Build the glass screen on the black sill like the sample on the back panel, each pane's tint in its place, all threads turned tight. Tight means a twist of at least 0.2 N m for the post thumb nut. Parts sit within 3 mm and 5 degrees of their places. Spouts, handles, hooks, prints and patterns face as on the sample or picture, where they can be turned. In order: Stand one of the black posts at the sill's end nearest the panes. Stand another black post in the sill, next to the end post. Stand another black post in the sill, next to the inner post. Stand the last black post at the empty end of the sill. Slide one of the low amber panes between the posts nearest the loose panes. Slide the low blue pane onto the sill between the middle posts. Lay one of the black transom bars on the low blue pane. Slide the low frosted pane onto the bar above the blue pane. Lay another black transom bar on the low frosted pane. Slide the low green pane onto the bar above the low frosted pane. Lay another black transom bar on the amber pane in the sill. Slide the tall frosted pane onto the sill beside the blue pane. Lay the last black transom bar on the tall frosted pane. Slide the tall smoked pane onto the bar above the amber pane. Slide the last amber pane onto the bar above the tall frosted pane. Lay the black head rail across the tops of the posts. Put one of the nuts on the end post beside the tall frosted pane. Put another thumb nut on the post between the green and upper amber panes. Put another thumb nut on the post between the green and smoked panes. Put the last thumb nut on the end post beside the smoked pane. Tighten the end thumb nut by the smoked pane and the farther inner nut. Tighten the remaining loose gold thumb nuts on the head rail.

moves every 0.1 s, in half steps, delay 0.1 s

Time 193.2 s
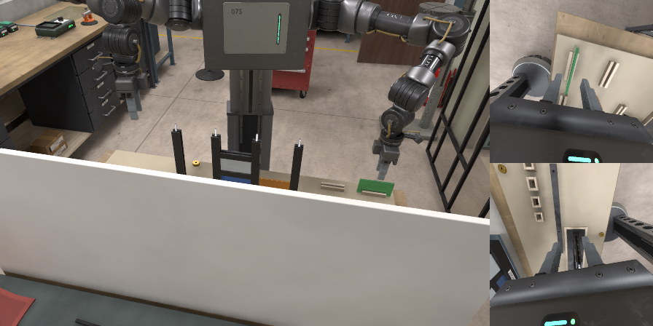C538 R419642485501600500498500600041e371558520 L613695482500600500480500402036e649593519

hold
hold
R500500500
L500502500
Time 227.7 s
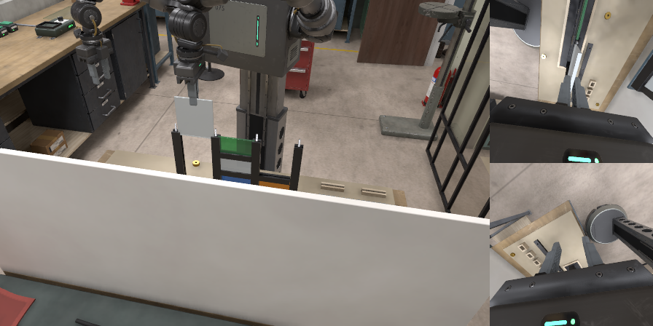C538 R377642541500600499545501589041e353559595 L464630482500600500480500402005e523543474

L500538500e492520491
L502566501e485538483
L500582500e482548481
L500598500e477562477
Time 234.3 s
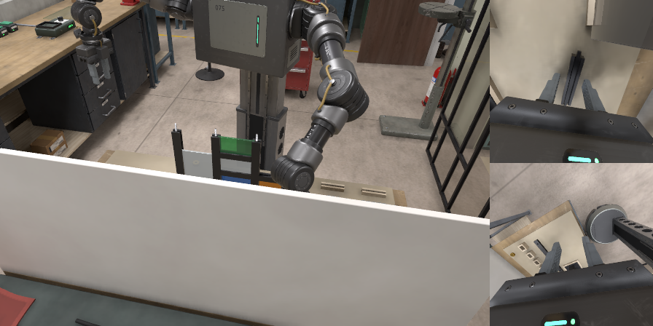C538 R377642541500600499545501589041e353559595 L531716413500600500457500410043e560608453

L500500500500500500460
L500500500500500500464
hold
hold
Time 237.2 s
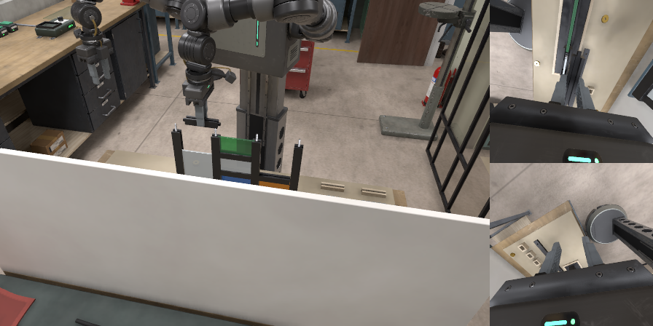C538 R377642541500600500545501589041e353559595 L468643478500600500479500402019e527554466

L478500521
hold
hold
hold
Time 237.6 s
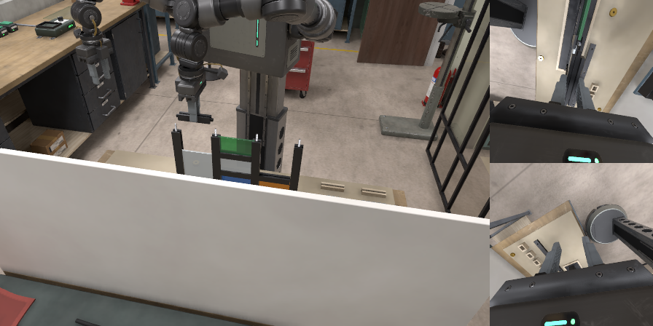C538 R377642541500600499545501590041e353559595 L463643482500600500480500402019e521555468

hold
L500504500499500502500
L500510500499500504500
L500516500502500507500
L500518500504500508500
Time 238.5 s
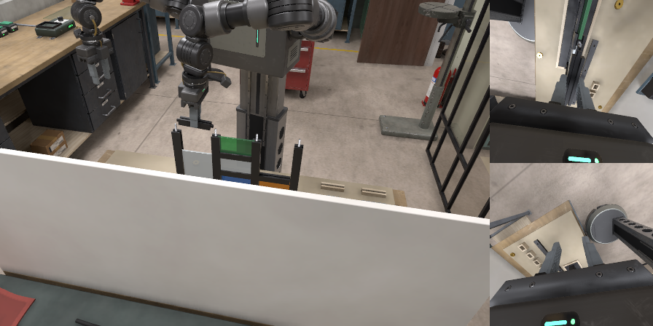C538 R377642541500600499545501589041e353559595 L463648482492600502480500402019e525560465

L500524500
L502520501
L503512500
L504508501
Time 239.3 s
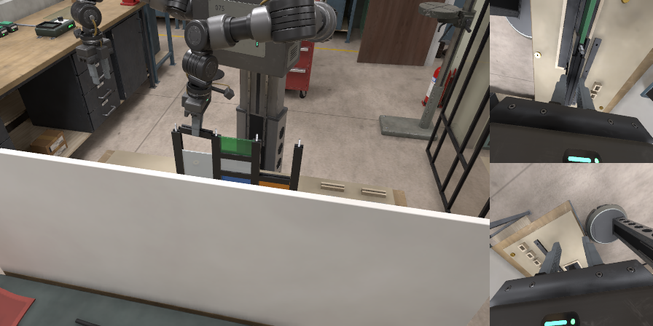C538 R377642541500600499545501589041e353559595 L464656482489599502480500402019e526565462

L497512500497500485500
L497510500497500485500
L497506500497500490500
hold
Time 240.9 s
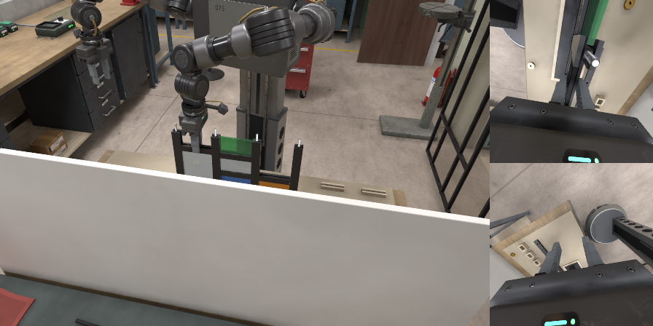C538 R377642541500600500545501589041e353559595 L463672482500600499480500402019e515574465

L502508501
hold
hold
L501502498500500500519
hold
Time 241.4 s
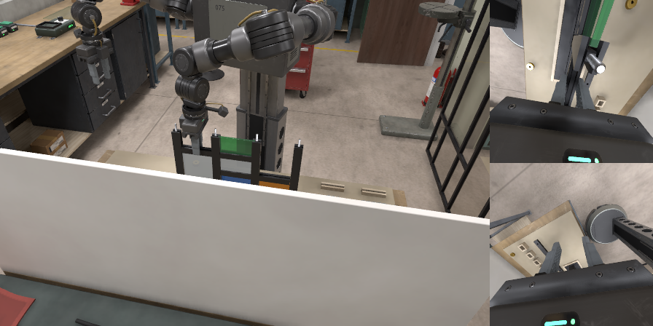C538 R377642541500600499545501589041e353559595 L463673482500600499480499402019e514576464

hold
hold
hold
hold
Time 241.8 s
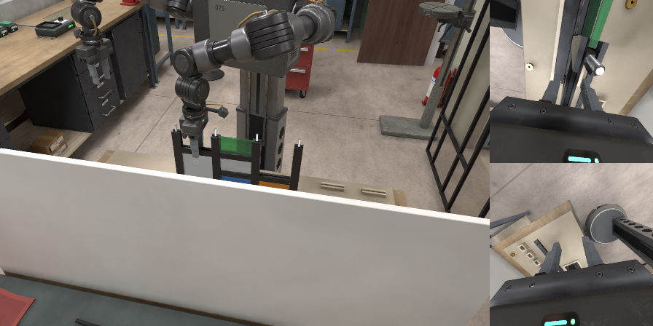C538 R377642541500600500545501589041e353559595 L464674482500600499480499402038e514576464

L499490502
L500474500
L500446500
L502418497
L505394496500500500497
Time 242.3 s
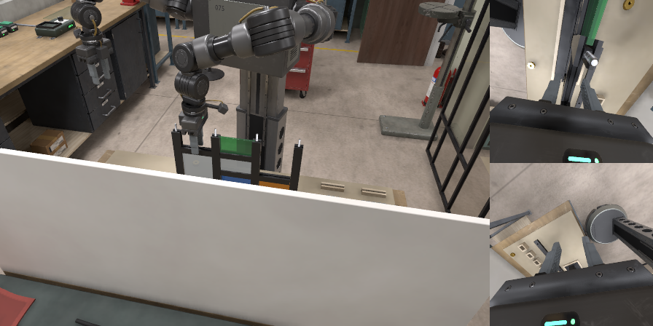C538 R377642541500600500545501589041e353559595 L463669482500600499480499402038e515573465

L512384491e533416513
L530398478e551422507
L554426453
L577464433
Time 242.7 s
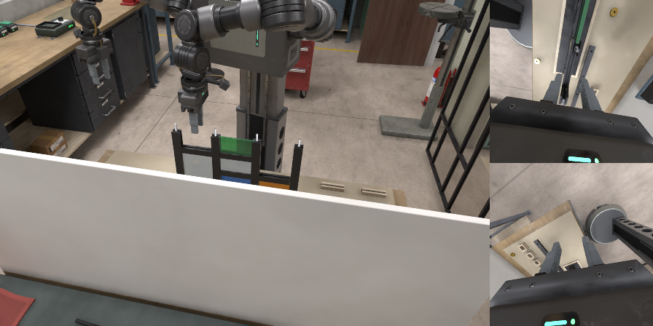C538 R377642541500600499545501590041e353559595 L466649480500600499480499402035e522558466

L591492422
L594510419
L593524420e594514474
L590532423e586520478
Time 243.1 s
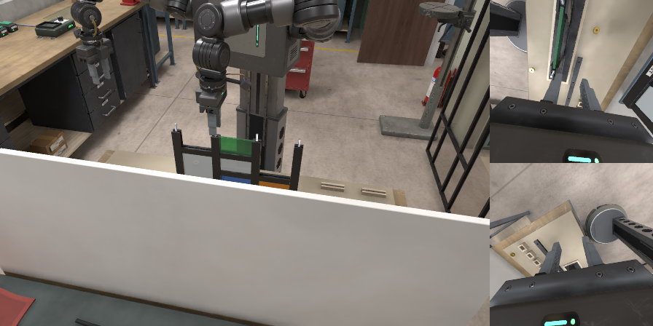C538 R377642541500600499545501589041e353559595 L481645466500600499480499402035e539556461

L589534425500500500500e585522482
L589534425e579526486
L589536425e574526489
L590538423
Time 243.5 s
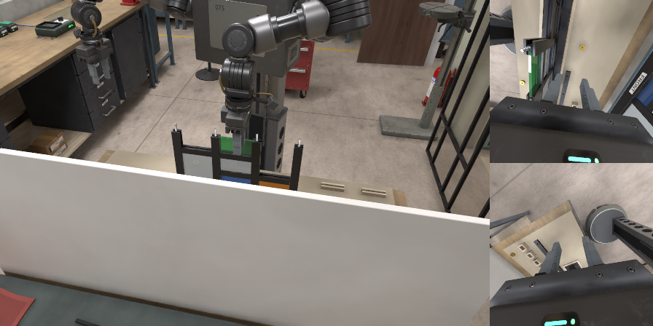C538 R377642541500600499545501589041e353559595 L498651452500600500480500402035e556560458

L589538425
L590538423
L587536424
L587538424e547524501
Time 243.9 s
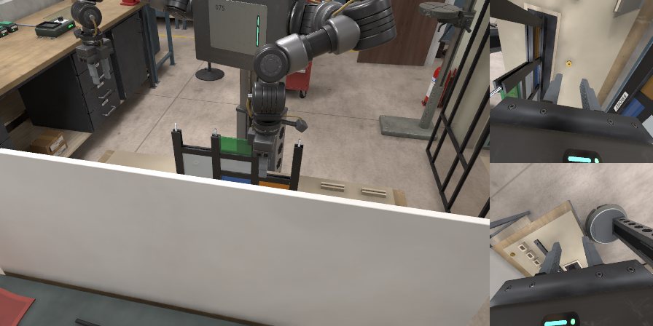C538 R377642541500600499545501589041e353559595 L515658437500600500480500402035e569566456

L587538424e540526501
L589536425e541538499
L589536425
L589538425
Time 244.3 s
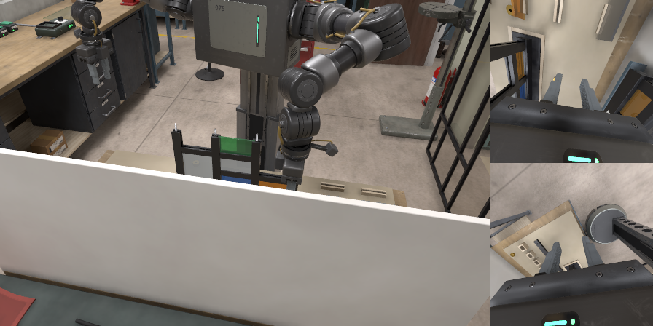C538 R377642541500600499545501589041e353559595 L532665423500600500480500402035e577571456

L590538423e514544495
L586536425
L583534430
L570528440e483540492
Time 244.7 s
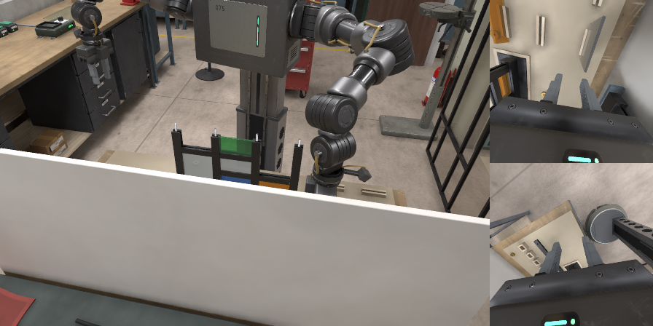C538 R377642541500600499545501589041e353559595 L549672408500600500480500402035e581580456

L550522455e488536493
L529514472
hold
hold
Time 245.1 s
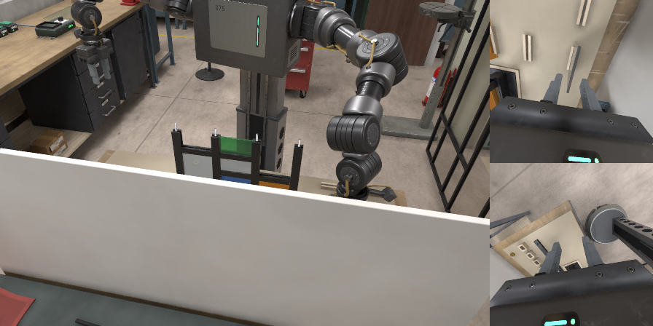C538 R377642541500600500545501589041e353559595 L560677399500600500480500402035e579586454

L500498500
hold
hold
L500514500
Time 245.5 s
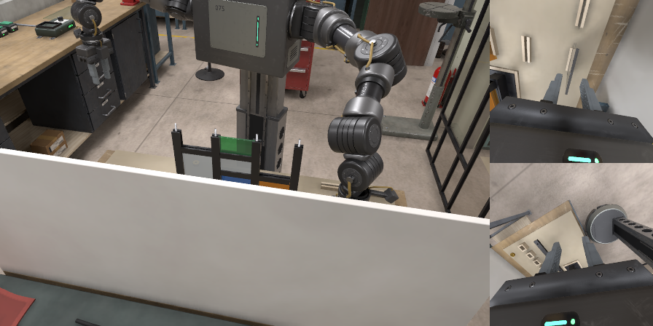C538 R377642541500600499545501589041e353559595 L560677399500600500480500402035e578586454

L499530502
L499546502
L500550500
L500544500
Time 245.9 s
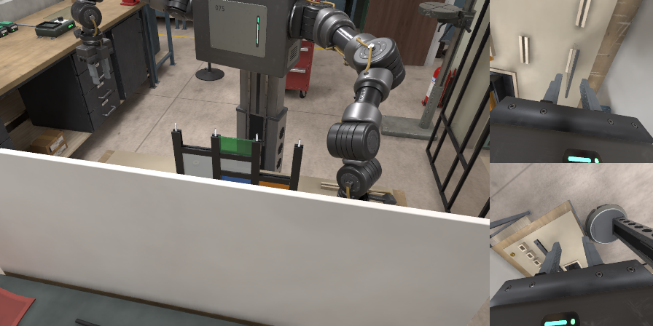C538 R377642541500600499545501589041e353559595 L560682399500600500480500402035e578589454

L500534500
hold
L500506500
hold
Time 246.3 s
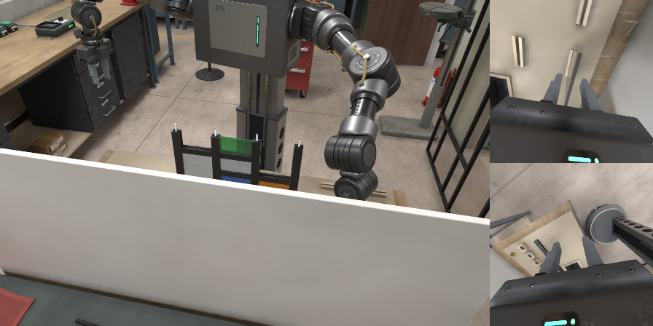C538 R377642541500600500545501589041e353559595 L560689399500600500480500402035e576594454

L500500500500500500465
hold
hold
hold
hold
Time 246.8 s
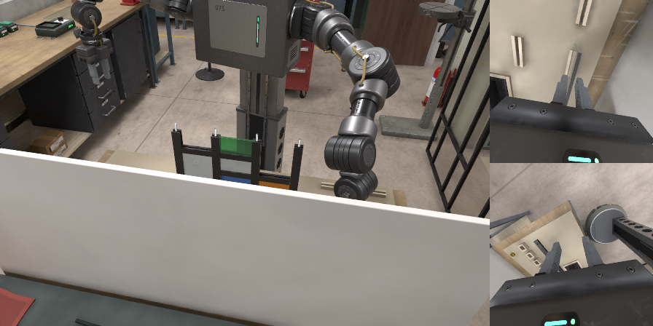C538 R377642541500600499545501589041e353559595 L560689399500600500480500402008e576594454

hold
L502496501
L502490501
L500480500
L500472500
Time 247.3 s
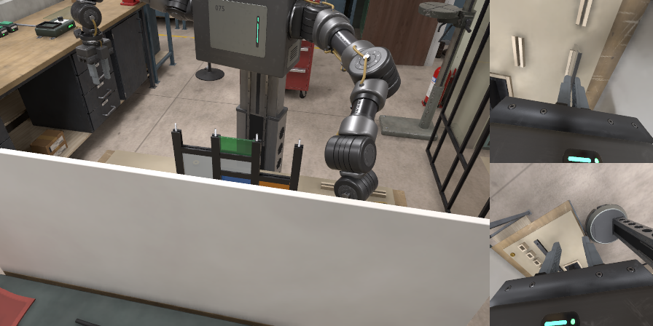C538 R377642541500600500545501589041e353559595 L560688399500600500480500402005e577594454

L499460502
L499450502
L494434508
L488418519
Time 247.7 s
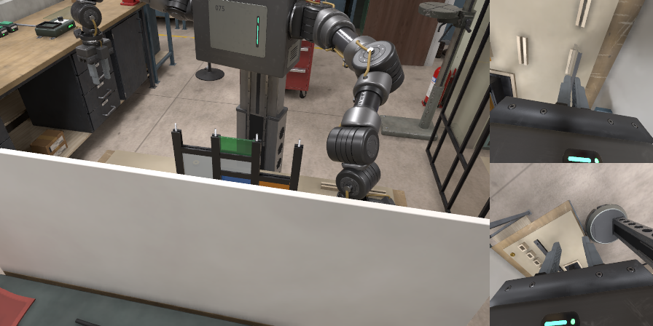C538 R377642541500600500545501589041e353559595 L560682399500600500480500402005e578590454

L475408536
L461408556e535434517
L452414572e535438520
L447418578e528434522
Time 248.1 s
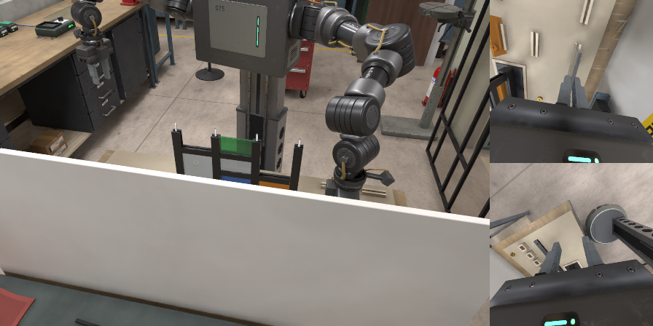C538 R377642541500600500545500589041e353559595 L556666404500600499480499402005e584579457

L447422578e520438520
L446422579e508430522
L446422579e503432522
L447422581e494428523
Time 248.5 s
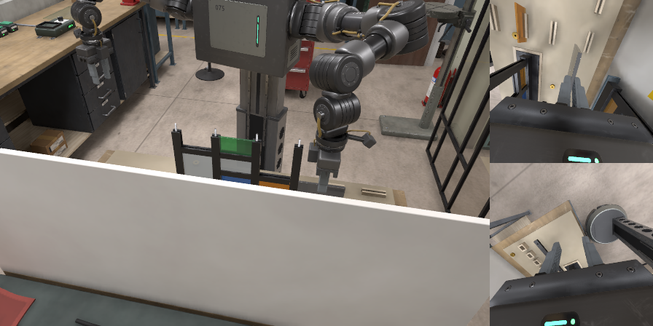C538 R377642541500600500545500589041e353559595 L546651419500600499480499402005e588567461

L444422581e489430524
L444422581e483426528
L446424579e481432528
L446422579e478434528
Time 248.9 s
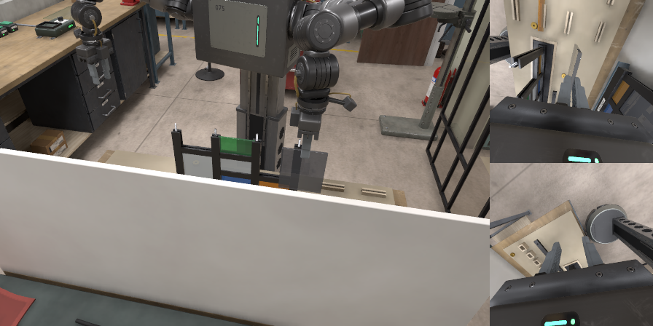C538 R377642541500600500545500589041e353559595 L536637434500600499480499402005e587553465

L447424578e473430532
L449428575e471432533
L455438564e475446529
L466454547e482466519
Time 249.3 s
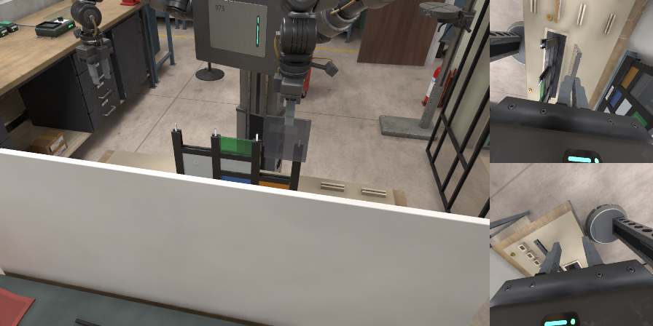C538 R377642541500600500545501590041e353559595 L527622448500600499480499402005e583540472

L478472528
L491488511
hold
hold
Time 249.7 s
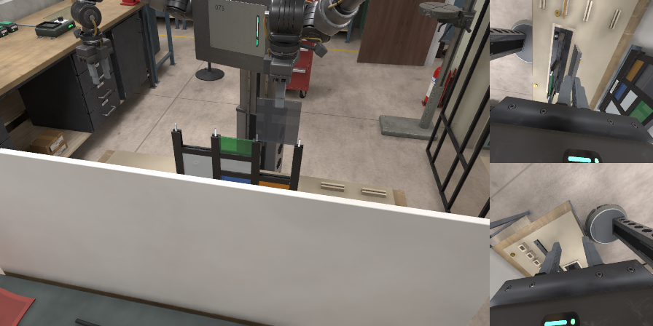C538 R377642541500600499545501589041e353559595 L522616455500600499480500402005e580536474

hold
L502498517
L504498534
L509498553
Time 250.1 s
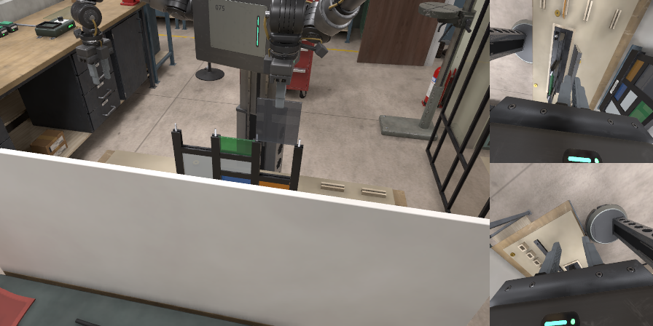C538 R377642541500600500545501589041e353559595 L522616455500600500480500402005e581536474

L515500562
L513508561
L512518550
L505528529e505508496
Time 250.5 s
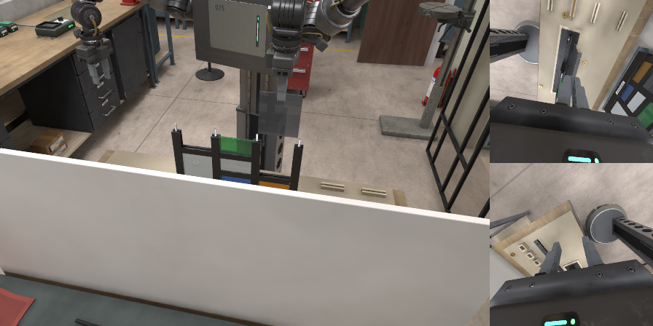C538 R377642541500600499545501589041e353559595 L524617466500600499480499402005e585536476

L501534511e500512490
L499536502e495516486
L500536500e497518485
L502532501e497516488
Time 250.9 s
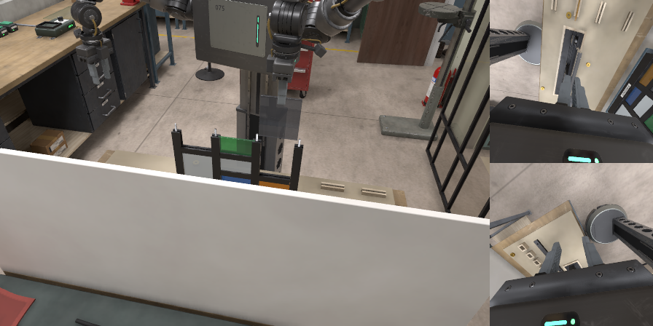C538 R377642541500600499545501589041e353559595 L525623469500600500480500402005e585538474

L502524501e497512490
L502520501e497512490
L500518500e497510490
L500514500e498508493
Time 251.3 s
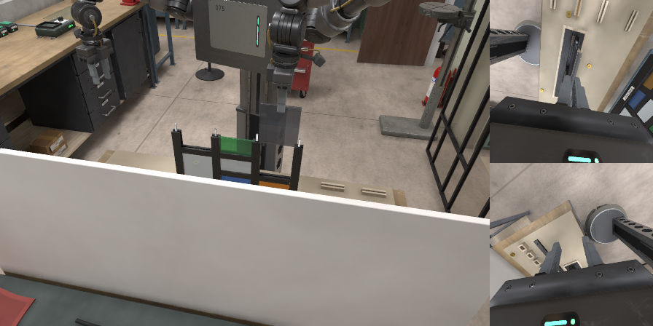C538 R377642541500600499545501589041e353559595 L525628470500600500480500402005e584541472

Le498502499
hold
hold
hold
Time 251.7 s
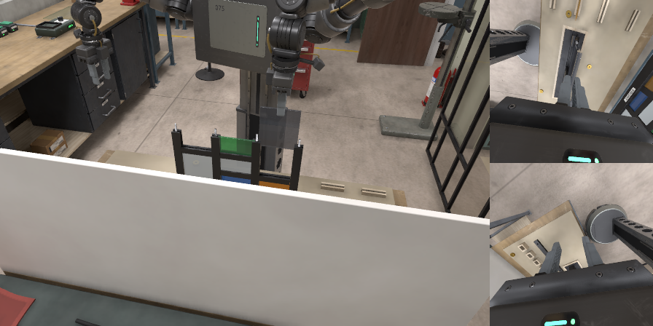C538 R377642541500600500545500589041e353559595 L525631469500600500480500402005e584542471

hold
L499518502
L500540500
L500570500
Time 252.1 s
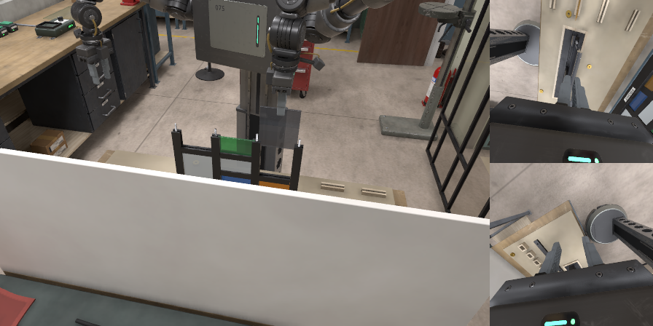C538 R377642541500600499545501589041e353559595 L525631470500600500480500402005e584542471

L500588500
L500598500e480558461
L500594500e479556466
L502574501e482546474
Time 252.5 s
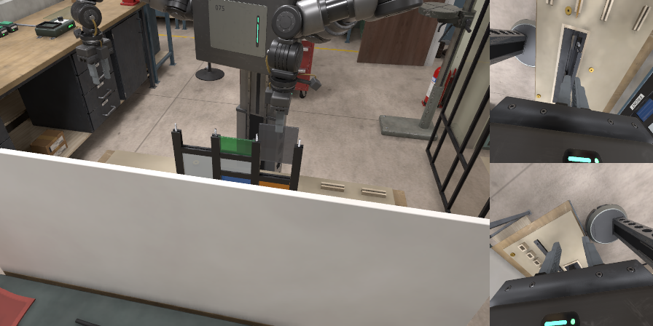C538 R377642541500600499545501589041e353559595 L525647469500600500480500402005e580552464

L500550503e488534483
L499532502e494522488
L500522500e496518492
L500512500e499510494
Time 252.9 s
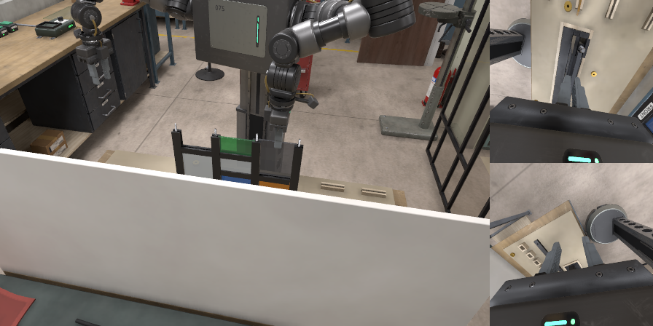C538 R377642541500600500545500589041e353559595 L525659470500600500480500402005e577559460

Le498502499
hold
hold
L500502500500500500519
